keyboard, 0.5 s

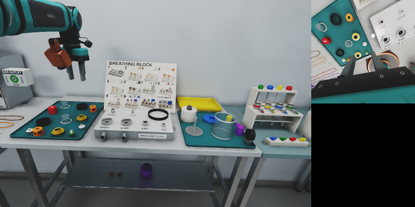R -330 194 667, 0 100 0, 97 0 -23, 47. Camera 436, 2 41 91, 100 -4 0

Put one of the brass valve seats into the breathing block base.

> a20 f115 w26
